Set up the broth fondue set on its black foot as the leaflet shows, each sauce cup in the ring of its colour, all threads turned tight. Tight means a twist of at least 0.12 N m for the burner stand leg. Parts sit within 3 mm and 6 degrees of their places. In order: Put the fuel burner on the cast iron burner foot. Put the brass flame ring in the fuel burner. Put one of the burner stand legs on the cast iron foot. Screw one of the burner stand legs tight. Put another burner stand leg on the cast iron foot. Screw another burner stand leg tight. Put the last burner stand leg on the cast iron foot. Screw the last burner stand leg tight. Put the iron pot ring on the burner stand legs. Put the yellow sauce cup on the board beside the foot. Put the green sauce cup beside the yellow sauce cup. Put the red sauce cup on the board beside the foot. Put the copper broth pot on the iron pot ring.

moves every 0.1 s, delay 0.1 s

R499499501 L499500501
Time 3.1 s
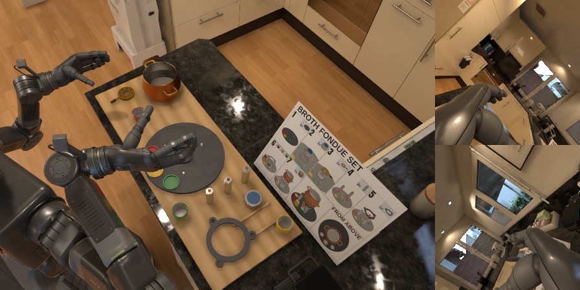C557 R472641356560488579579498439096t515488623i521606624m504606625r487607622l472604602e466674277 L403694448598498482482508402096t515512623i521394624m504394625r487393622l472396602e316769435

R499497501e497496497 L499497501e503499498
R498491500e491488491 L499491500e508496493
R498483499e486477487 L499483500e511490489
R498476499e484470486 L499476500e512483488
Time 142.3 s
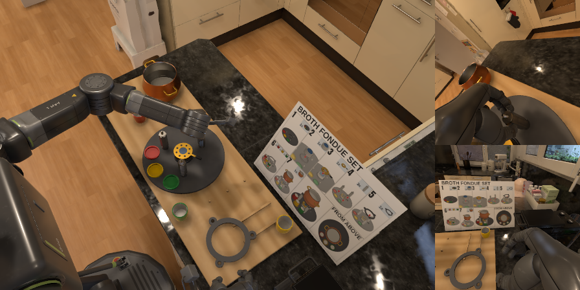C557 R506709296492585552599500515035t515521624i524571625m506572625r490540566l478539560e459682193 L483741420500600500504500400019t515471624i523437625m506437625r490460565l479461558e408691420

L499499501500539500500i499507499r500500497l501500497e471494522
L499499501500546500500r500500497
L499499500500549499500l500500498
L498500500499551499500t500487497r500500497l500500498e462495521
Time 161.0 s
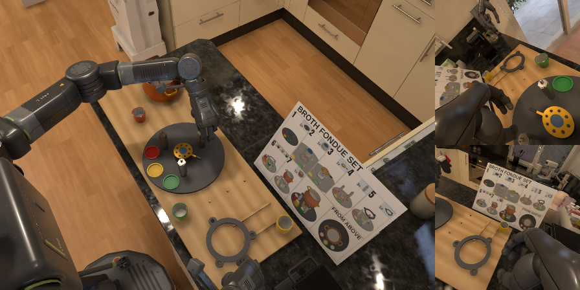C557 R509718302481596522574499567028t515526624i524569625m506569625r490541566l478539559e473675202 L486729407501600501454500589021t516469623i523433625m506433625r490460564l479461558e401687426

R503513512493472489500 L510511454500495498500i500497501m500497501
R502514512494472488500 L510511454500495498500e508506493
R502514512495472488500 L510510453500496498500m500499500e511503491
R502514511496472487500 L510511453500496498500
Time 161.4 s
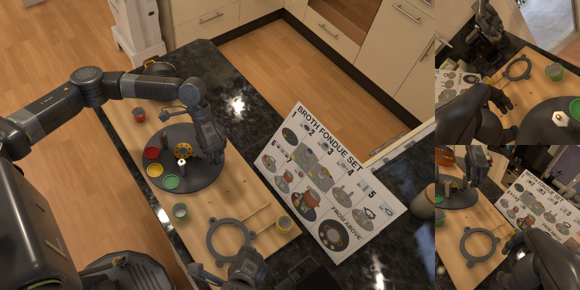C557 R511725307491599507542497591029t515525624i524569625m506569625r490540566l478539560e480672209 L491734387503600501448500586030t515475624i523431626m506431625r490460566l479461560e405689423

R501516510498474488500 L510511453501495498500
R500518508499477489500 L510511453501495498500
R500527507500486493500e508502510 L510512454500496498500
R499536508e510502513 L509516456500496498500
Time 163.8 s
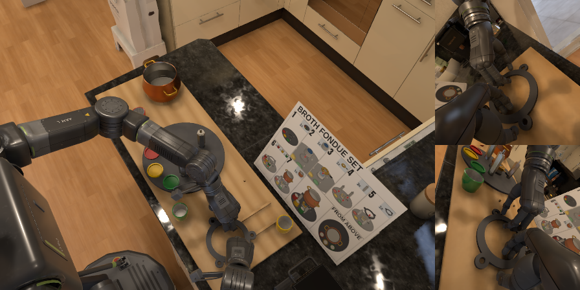C557 R510759321506600504506496600029t515525624i524568625m506568626r490540566l478539560e492678227 L502759349506600503441501580028t515475624i523432626m506431625r490460566l479461560e419701406

Rt500512500i500489500m500492500 Lt500489500i500511500m500512500
Rt501502499i500502500m500499498 Lt500500499i500498500m500500499l500500499
Rt501504498i500504500m499498497r500500498l501500498 Lt501498498i500496499m500500497r500500498l500500498
Rt502507497i499502499m499495497r500500497 Lt501493497i500498499m500502497r500500497l501500497
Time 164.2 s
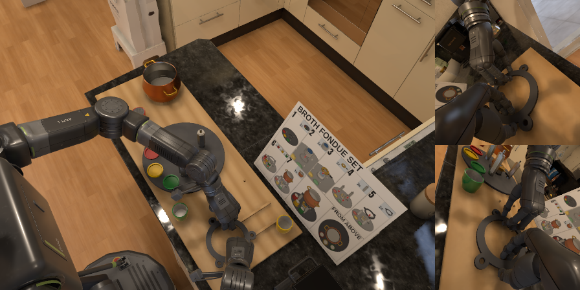C557 R510759321506600504506496600019t514530624i524564625m507566626r490540566l479539559e493678227 L502759349506600503441501580019t515469624i523437625m506434625r490460566l479461559e419701406

Rl501500497 Lt501493498r500500497
Rt502509498i500496499m500492498r500500497 Lt500493498i499504499m499506498r500500497l501500497
Rr500500497l501500498 Lt501494499m499507498r500500497
Rr500500497l500500498 Lr500500497l500500498
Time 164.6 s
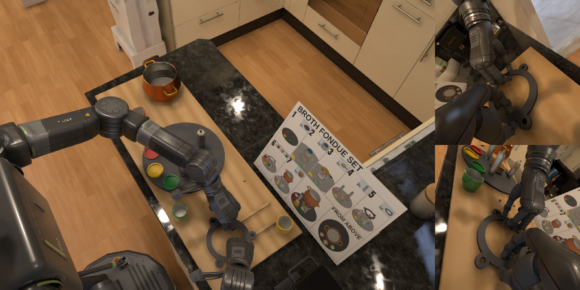C557 R510759321506600504506496600016t514532624i523561624m507565626r490540562l479539556e492678227 L502759349506600503441501580015t515467623i523440624m506433625r490460562l479461556e419701406

Rt502509498i500498500r500500497l500500498 Li500501500r500500497l500500498
Rl500500498 Lm500507498l500500498
Rt502510498m499492498r500501497l500501498 Lt502493498i500501500r500499497l500499498
Li500502500m500508498l500499498
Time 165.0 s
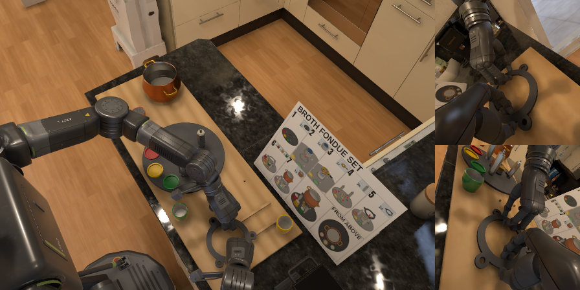C557 R510759321506600504506496600015t514532624i523559624m507565626r490540559l479540554e492678227 L502759349506600503441501581015t515467623i523441624m507434625r491460559l479460553e419701406

hold
R499499500t502511497i500499499m499491496r499501498l500501498 L499497501r499499499l500499499
R499489500 L498488501
R499476500e497490494 L498475501e501495502
R498462500i500499500m500490496r500502499l500501499e495485491 L498461501t502492498i500502499m499508497r500499499l500499499e502478507
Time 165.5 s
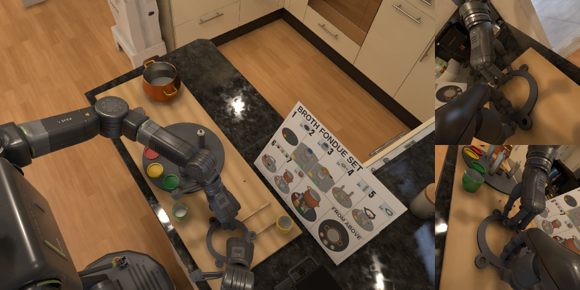C557 R510757321506600504506496600014t514533624i523558623m506565626r490542556l478541551e492676226 L502756349506600503441501581012t515465623i523442624m507435626r490459557l478459552e419700406

R497454503500500500500 L496455503t500496499i500502500e502470509
R493454511500499500500m500497500 L492455511500499500500m500501500r500498499
R489460522499497500500t500502500 L486461521500497501500t499505503i501500502m500501502r500502510l501503509
R485472533499495501500t499494503i500501502m500502503r500497511l501497509 L481472532499495501500t499505503r500502510
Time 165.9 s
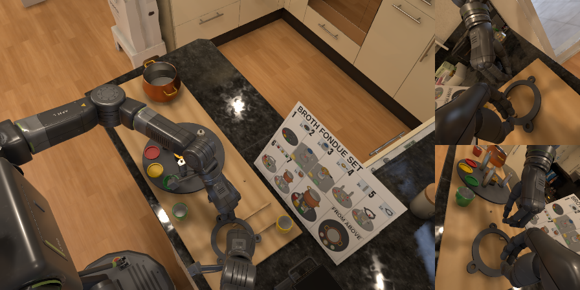C557 R509740324506600504505496600000t516542621i523557623m506555623r490543556l478542551e492670226 L500739352506600503440501580001t516459621i523444624m506442623r490458556l478458551e417689412

R482481542499494501500t499494503 L476482539499494501500t499506502i500498500m500498501
R483489538499494501500i500499501 L477490536499494501500t500496499i499503499m500502499r500500501l500500501
R489494522t500502500i500500499m500498500r500500502 L486494520t500499500i500501500m500501500r500500501l500499500
Rt500499500i500499500m500499500 Lt501494499i500503500m500503500r500500499l500500499
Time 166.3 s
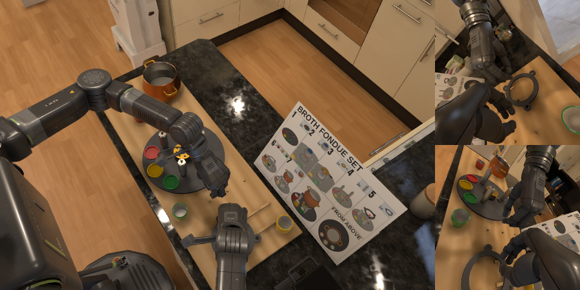C557 R503733339505600502497498600005t515537624i523558625m506557626r490540566l479539559e496667238 L491733366505600502433502575005t515463623i523444625m506443624r490460565l479461559e407688422

Lt501492498i500504499m500503499r500500497l500500497
Rm500501500 Lt500502501i500499500m500499501r500500499l501500500
Lm500499501r500500502l500500501
Lm500498501r500500502
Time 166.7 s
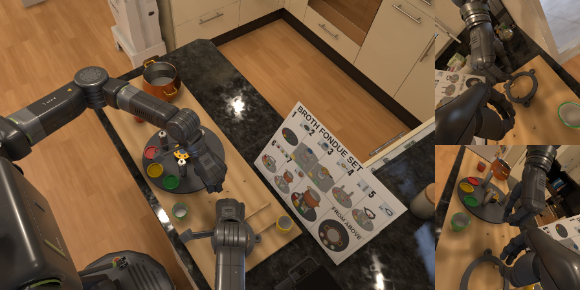C557 R503733338505600503497497600005t515537624i523557625m506556625r490540566l479539559e496667238 L491732366505600503433501575000t516459623i523445625m506444625r490460564l479461558e407688422

Rt500498500i500501500m500502500 Lt500503500i500498500m500498500l500500501
R500501498500499500500t500493500i500507500m500508500 L499501498500501500500t500507500i500493500m500493500
R503505493501498500500t500490500i500511500m500511500 L501505494500502500500t500512500i500488500m500488500
R507510488501497500500 L504510489500504499500t500517500i500483500m500484500
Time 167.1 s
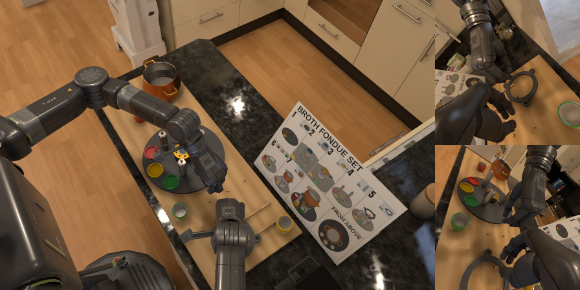C557 R503734338504600503496497600014t515533624i523561625m506561625r490540566l479539559e496668237 L491733366505600502434501575012t515466624i523440625m506439625r490460566l479461559e408688421

R510513485501495499500 L506514486500505499500t500514500i500486500m500487500
R512516483502494499500 L508517484500507499500
R513519481502493500500 L509520482500508499500
R514520479502493500500 L509520481500508499500m500499500
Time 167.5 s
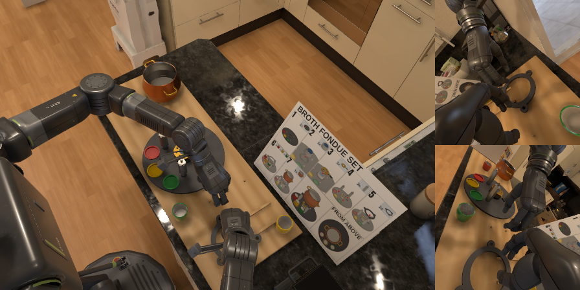C557 R508740332505600506489495599027t515526624i523568625m506568625r490540566l479539559e494673232 L495740360506600502441502580043t515482624i523424625m506424625r490460566l479461559e412693416

R513518480502493500500 L508519482500507499500
R511516483502493499500 L507516485500506499500
R509513487501495499500 L505513488500505500500
R506509491500496499500 L503509492500503500500
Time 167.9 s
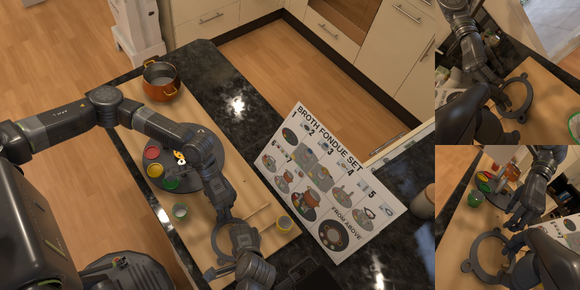C557 R513748324504600509479492597027t515526624i523568625m506568625r490540566l479539559e493679228 L499747353506600501449502586044t515483624i523424625m506424625r490460566l479461559e417697409

R503505494500498500500 L502505495500502499500
R501502497 L500502497
hold
hold
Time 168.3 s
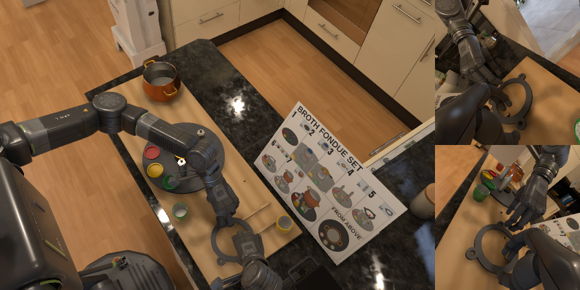C557 R515750322504600509477492597027t515526624i523568625m506568625r490540566l479539559e492680227 L500750350507600501451502587044t515483624i523424625m506424625r490460566l479461559e418699408

hold
R499505500 L499506500
R499512500 L499513500
R499517500e502506505 L499517500
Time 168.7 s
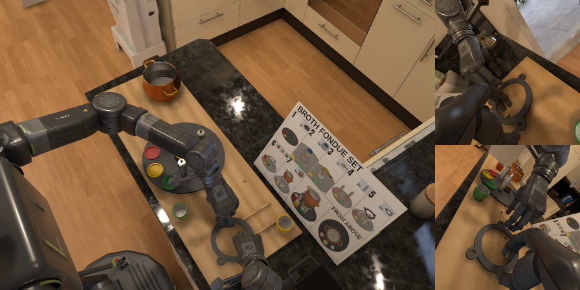C557 R515752322504600509477492597027t515526624i523568625m506568625r490540566l479539559e493681228 L500752350507600501451502587044t515483624i523424625m506424625r490460566l479461559e418700407

R499517500e502506505 L499516500
R498515500e502505505 L499514500
R499510500e501504503 L499511500
R499504500
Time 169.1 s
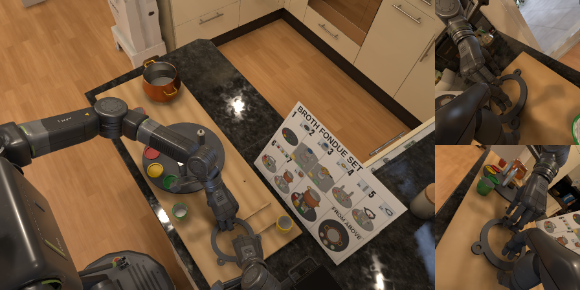C557 R515759322504600509477492597027t515526624i523568625m506568625r490540566l479539559e493683229 L500758350507600501451502587044t515483624i523424625m506424625r490460566l479461559e418703406

L498501500
hold
Rt500504501i500495500m500494500 Lt500495500i500505500m500505500
Rt500510501i500489500m500489500 Li500510500
